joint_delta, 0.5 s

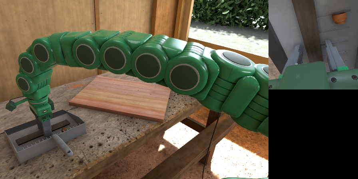R joints -55 25 -8 5 4 27 115, 379 764 19, 0 1 -100, -70 -71 -1, 52. Camera -220 401 523, 89 3 -46, 5 -100 4

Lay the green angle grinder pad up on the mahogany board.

R502486503499510516492540
